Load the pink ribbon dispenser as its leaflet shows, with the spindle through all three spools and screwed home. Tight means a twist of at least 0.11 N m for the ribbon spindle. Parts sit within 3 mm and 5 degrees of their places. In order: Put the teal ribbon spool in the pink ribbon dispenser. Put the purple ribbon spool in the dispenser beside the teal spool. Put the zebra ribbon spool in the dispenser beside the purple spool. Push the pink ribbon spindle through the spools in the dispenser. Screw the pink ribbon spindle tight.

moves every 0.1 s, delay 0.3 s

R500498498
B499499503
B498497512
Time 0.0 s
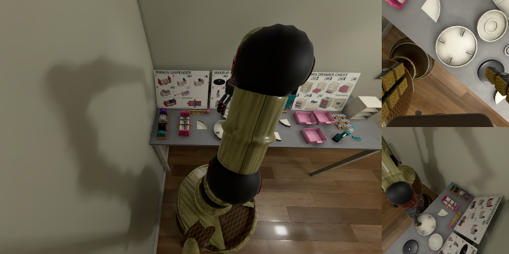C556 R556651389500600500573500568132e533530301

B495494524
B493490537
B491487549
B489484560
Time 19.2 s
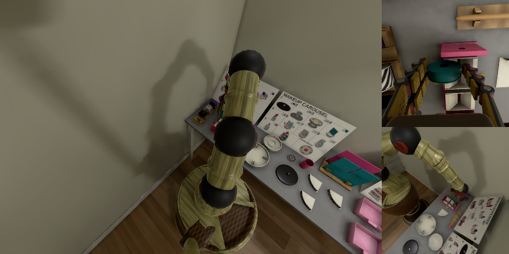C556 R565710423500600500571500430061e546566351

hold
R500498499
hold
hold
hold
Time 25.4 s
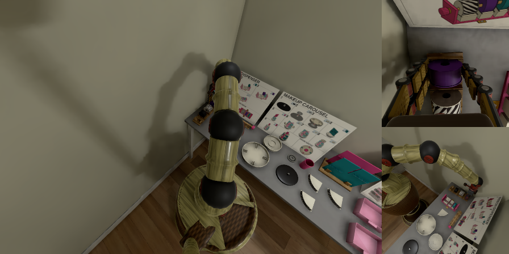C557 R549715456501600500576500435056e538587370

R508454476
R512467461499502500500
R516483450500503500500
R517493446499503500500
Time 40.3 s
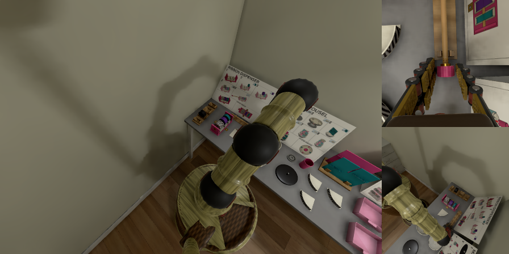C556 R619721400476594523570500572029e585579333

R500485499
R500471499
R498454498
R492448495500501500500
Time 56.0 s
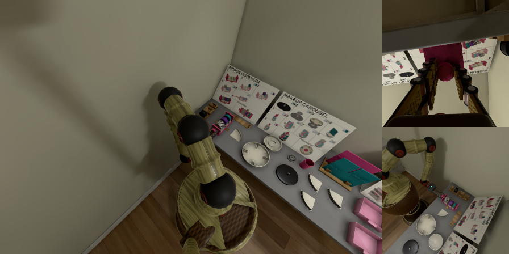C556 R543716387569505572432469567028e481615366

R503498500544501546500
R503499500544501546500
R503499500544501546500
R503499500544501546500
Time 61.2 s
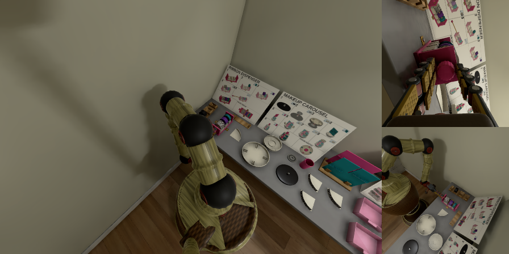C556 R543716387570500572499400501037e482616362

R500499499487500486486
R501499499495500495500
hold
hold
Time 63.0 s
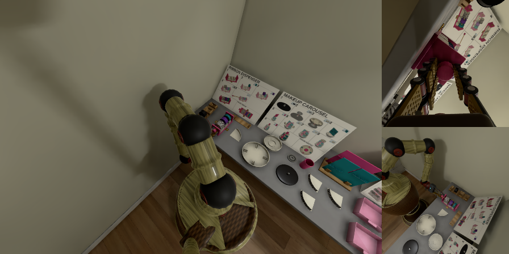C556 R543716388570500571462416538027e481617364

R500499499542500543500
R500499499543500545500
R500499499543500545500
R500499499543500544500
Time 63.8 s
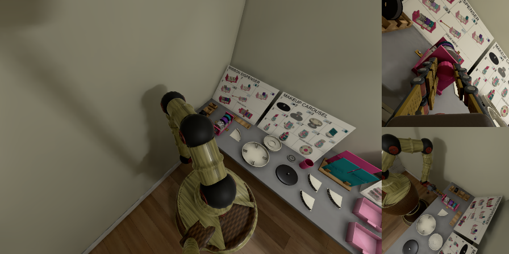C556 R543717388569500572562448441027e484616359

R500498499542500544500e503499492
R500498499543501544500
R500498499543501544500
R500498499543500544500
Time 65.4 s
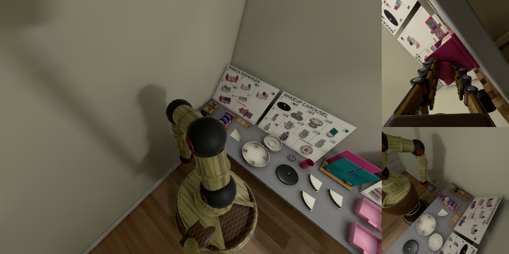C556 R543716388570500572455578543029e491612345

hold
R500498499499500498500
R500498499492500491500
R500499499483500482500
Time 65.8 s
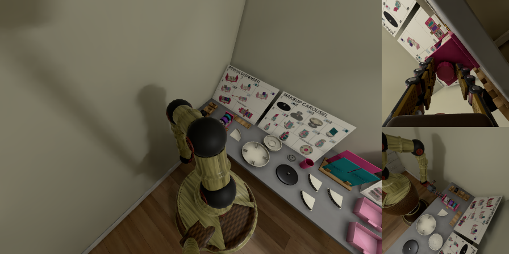C556 R543716388570500572455578543038e491612345

R501499499471500471500
R501499499463500462500
R500498499459500457500
R500499499458500456500
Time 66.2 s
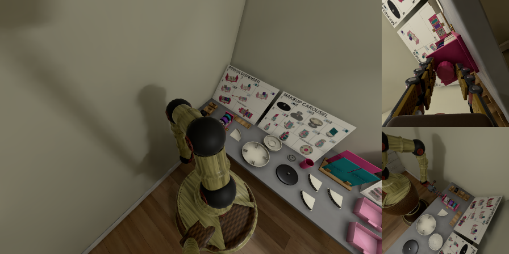C556 R543716388570500572482597517038e490612347

R500499499458500456500
R501498499458500456500
R501498499458500456500
R500498499458500456500
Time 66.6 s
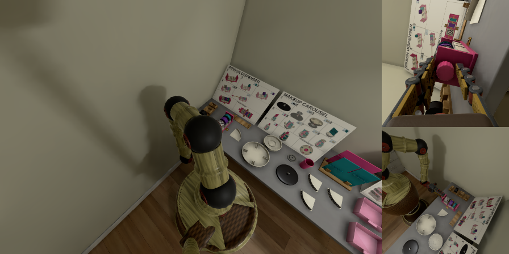C556 R543716388570500572540583461038e488613352

R500499499458500456500
R500499499458500456500
R501499499458500456500
R501498499458500456500
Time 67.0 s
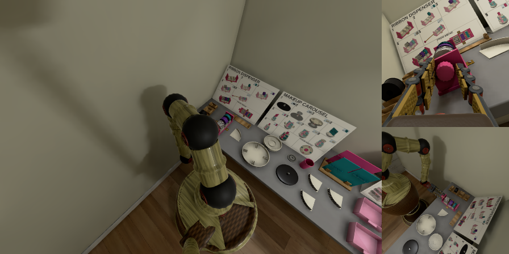C556 R543716388569500572572512431038e486614356

R500498499458500456500
R500498499458500456500
R500498499458500456500
R501498499458500456500
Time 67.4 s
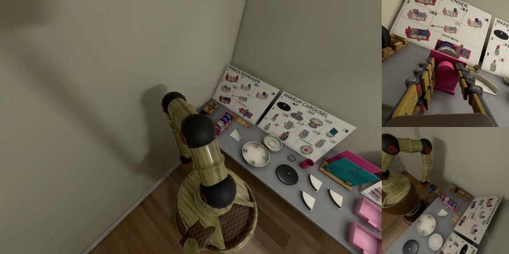C556 R543716388569500572554433449038e484615359

R500499499458500456500
R500499499459500456500
R500499499461500459500
R501498499465500463500
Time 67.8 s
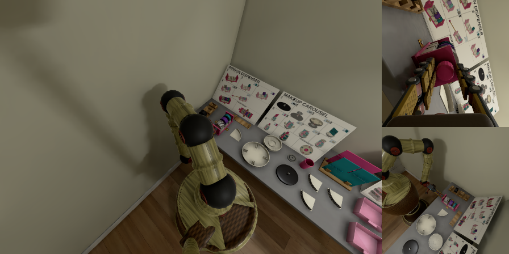C556 R543716388570500572499400501038e483615362

R500498499475500475500
R500499499486500486485
R500498499495500494500
hold
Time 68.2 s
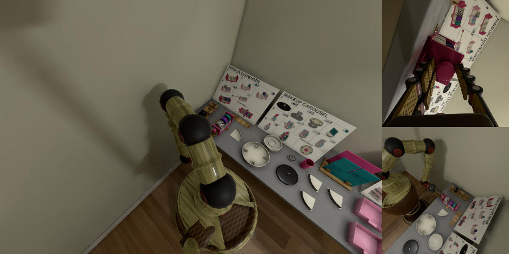C556 R543716388570501572458419542038e481616364

hold
hold
hold
hold
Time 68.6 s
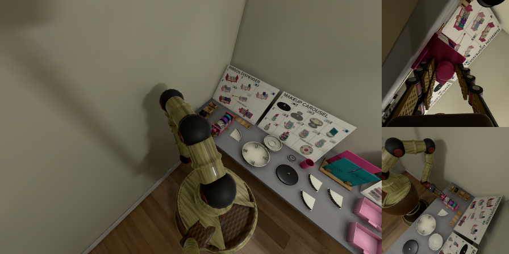C556 R543716388570500572455422543035e481616365

R500499499
hold
hold
hold
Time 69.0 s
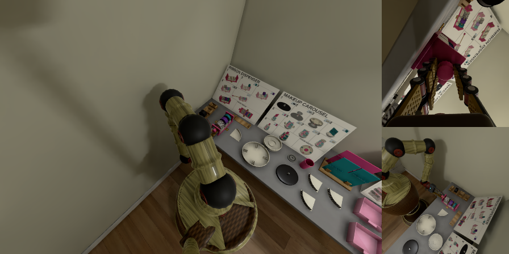C556 R543716388570500572455422543028e481616365

hold
R500499499508500509500
R500499499518500519500
R500499499529500531500
R500499499537500538500e500499498
R500499499541500543500
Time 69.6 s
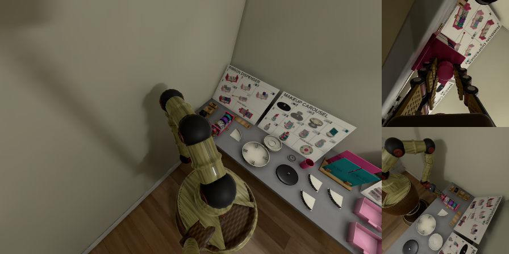C556 R543716388570500572465413534028e481616364

R500498499542500544500
R500498499543500544500
R500498499543500544500
R500498499543500544500
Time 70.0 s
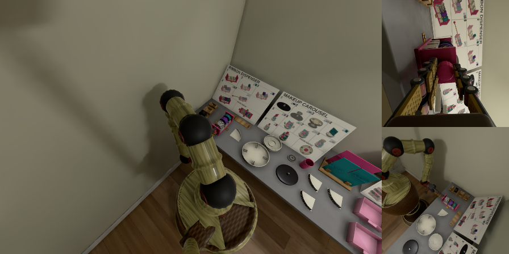C556 R543716388570500572520404481028e482616362

R500498499543500544500
R500498499543500544500
R500498499543500544500
R501497499542500544500
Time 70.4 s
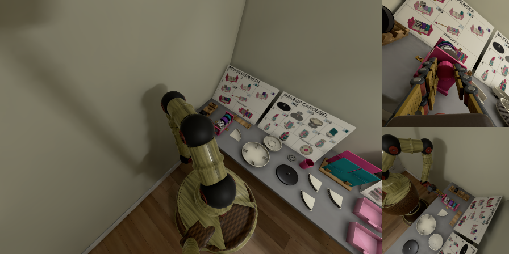C556 R543716388570500572568468434028e484615359

R501497499542500544500
R501497499543501544500
R501497499543501543500
R501498499543501543500
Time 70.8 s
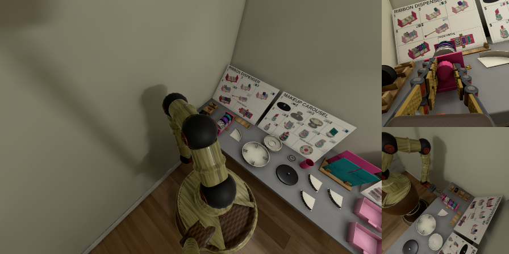C556 R543716388569501572566540436028e487614355

R501498499543501544500
R501498499543501544500
R501498499542500543500e503499492
R501498499540501541500
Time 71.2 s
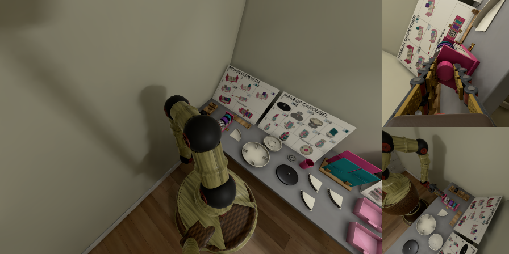C556 R543716388569500572514598487028e489613350

R501498499535501537500
R502498498525500526500
R502498498514500514510
R501499498505500505509
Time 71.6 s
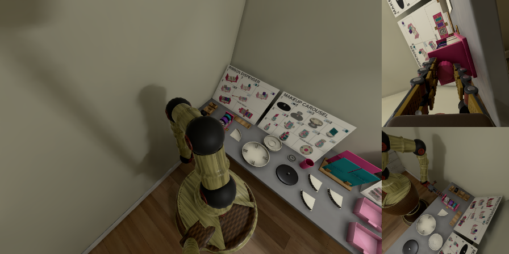C556 R543716388570500572462585537028e491612346

hold
R501499498500501500500
R501498499
hold
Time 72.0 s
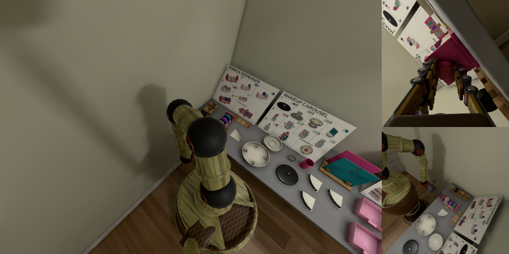C556 R543716388569500572455578543030e492612345

R500499500498500498500
R500499499492500491500
R500499499483500482500
R501498499471500471500
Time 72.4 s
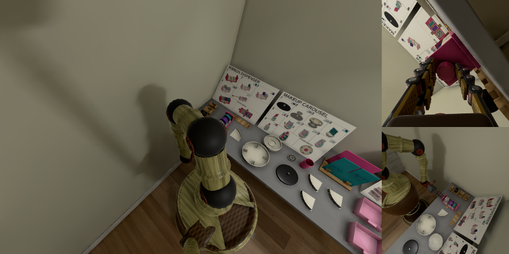C556 R543716388570500571456579543037e491612345

R500498500463500462500
R501498499459500457500
R500499499458500456500
R500499499458500456500
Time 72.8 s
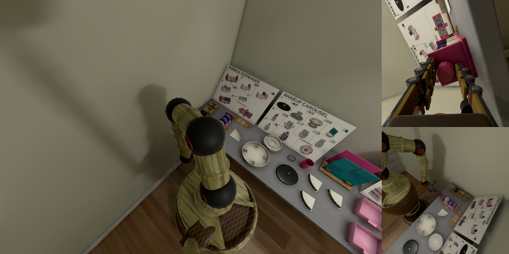C556 R543716388570500571489599510037e490612348

R500499499458500457500
R501498499457500457500
R501498499457500456500
R501498499458500456500
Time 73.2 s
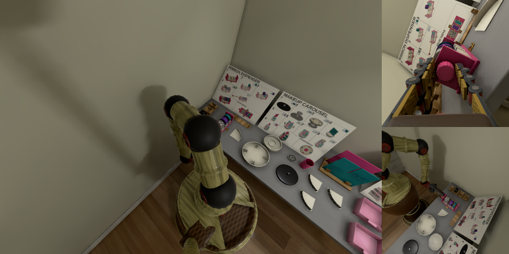C556 R543716388570500572546576455037e488614353

R500499499458500456500
R500499499458500456500
R500499499458500456500
R500498499458500456500
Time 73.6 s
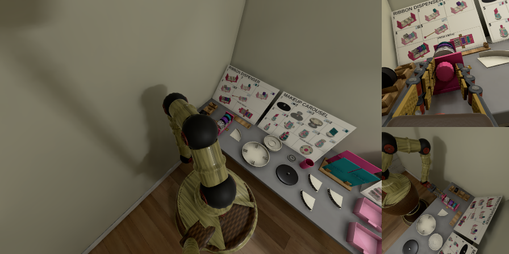C556 R543716388570500572572501430037e486614357

R500498499458500456500
R500498499458500456500
R501498499458500456500
R501498499458500456500
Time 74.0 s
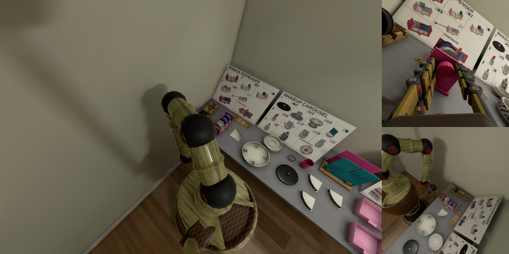C556 R543716388570500572548425454037e484615360

R500498499458500457500
R500499499460500459500
R500499499465500464500
R500499499476500474500
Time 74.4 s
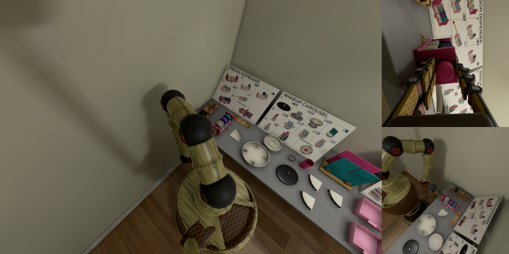C556 R543716388570500572492401509037e483616363

R500498499487500486485
R500498499495500494500
R501498499
hold
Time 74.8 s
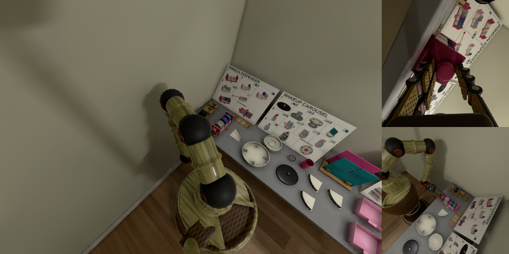C556 R543716388570500571456421543037e482616365

hold
hold
R500499499
hold
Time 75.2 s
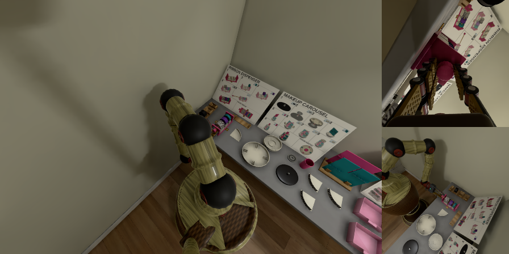C556 R543716388570500571456422543028e482617365

hold
hold
R500499499508500508500
R500499499517500518500
R500499499527500529500
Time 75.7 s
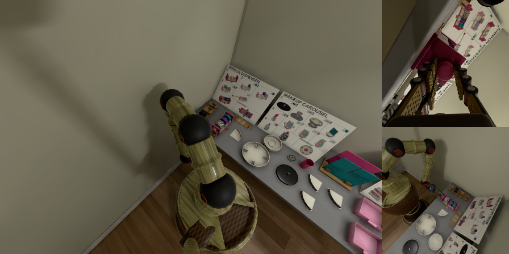C556 R543716388570500571456421543027e482617365

R500499499535500537500e501499497
R500498499539500541500
R500498499540500542500
R500498499540500541500
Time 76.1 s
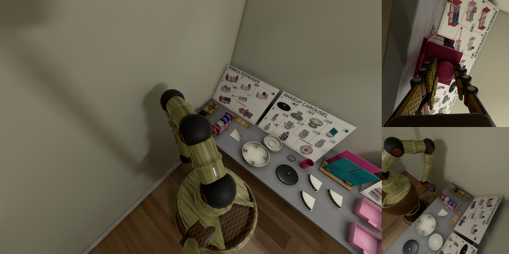C556 R543716388570500571495400505027e482616364

R500498499540500541500
R500498499540500541500
R500498499541500542500
R500497499541500542500
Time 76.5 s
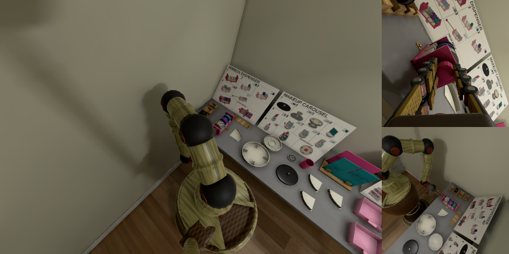C556 R543716388570500572542419459027e484615361

R500497499541500541500
R500497499541500541500
R500497499541500541500
R501497499540500541500
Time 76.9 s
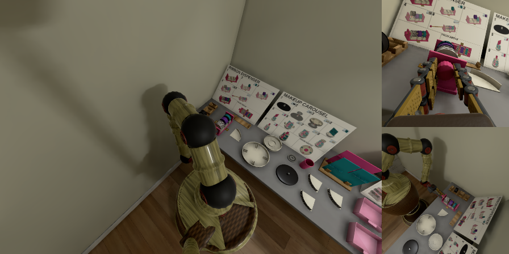C556 R543716388570501572571487431027e486614357

R501497499540500541500e502499494
R501497499541501541500
R501497499541501541500
R501497499540501542500
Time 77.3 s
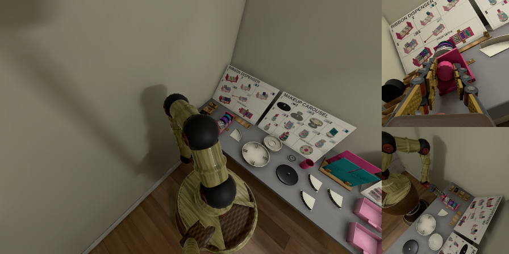C556 R543716388569500572552570450027e488614354

R501497498540500541500
R501497498538501539500
R501498498534501535500
R501498498526501526500
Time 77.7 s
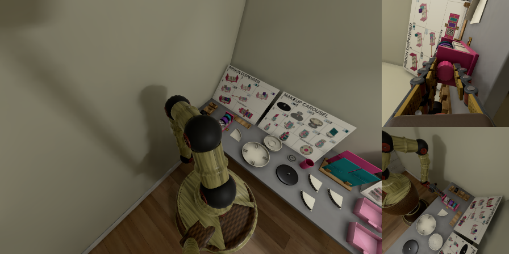C556 R543716388569500572507600494027e490613350

R501498498518500518500
R501498498513500513500
R501498498512501512500
R501498498510501511500
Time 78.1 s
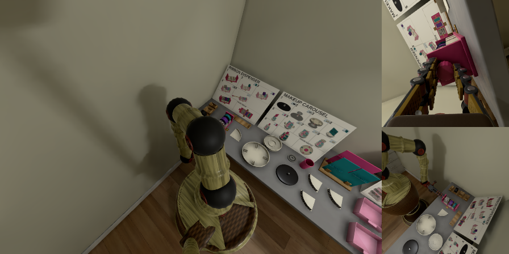C556 R543716388569500572467589532027e491612347

R501498498508500508500
R501498498505500505500
hold
hold
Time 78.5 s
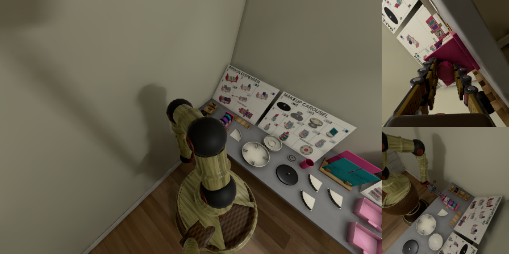C556 R543716388570500572457580542028e492612345

R501498499500501500516
hold
hold
hold
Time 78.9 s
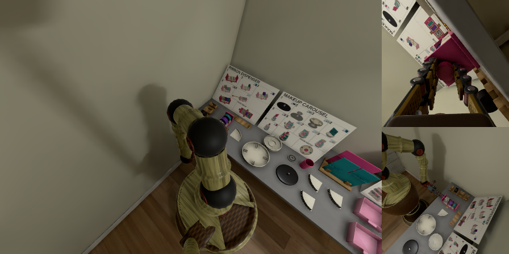C556 R543716388570500572455578543027e492612345

hold
hold
hold
hold
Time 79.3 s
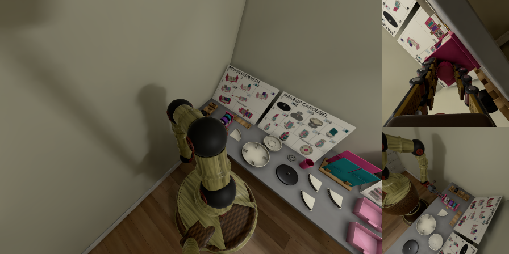C556 R543716388570500572455578543035e492612345

hold
hold
R493498491501500500526
R485498483
R476498474
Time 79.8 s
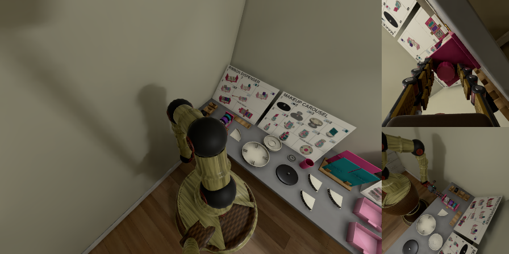C556 R543716389570500571455578543044e492612345

R471498469
R469498467
R471499469
R478499475
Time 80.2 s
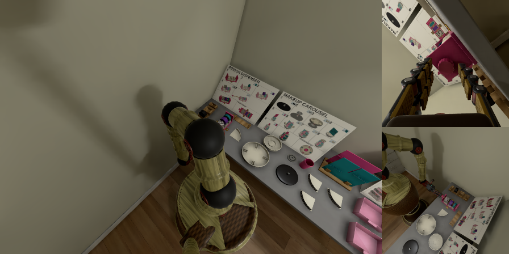C556 R535716380570500572455578544056e481612338

R485499482
R493499491
hold
hold
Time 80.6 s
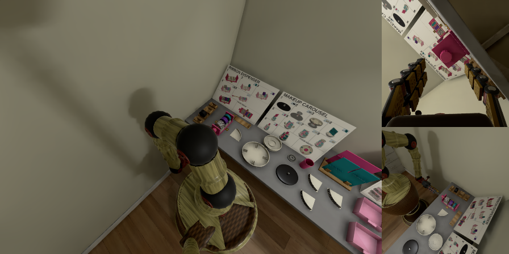C556 R525716370570500572455578544070e470612327

R501499500
hold
hold
hold
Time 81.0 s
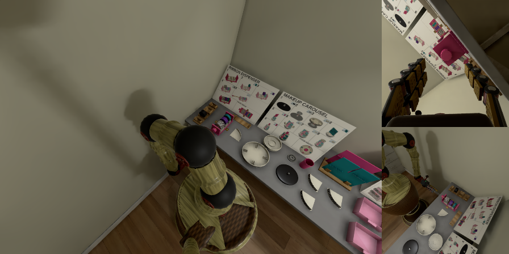C556 R524716369570500571455578544070e469612326

hold
hold
hold
hold
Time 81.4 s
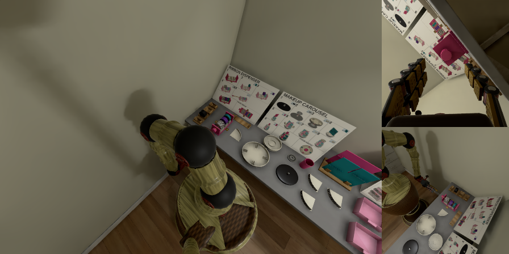C556 R524716369570500571455578544070e469612326

hold
hold
hold
hold
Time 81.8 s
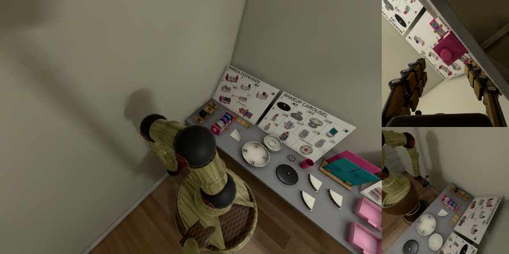C556 R524716369570500571455578544070e469612326

hold
hold
hold
hold
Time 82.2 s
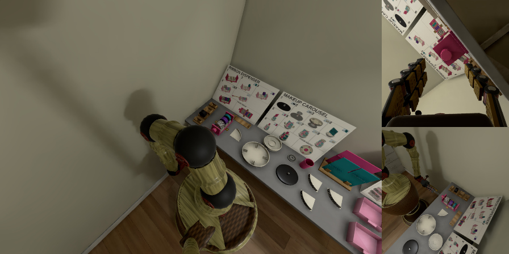C556 R524716369570500571455578544070e469612326

done
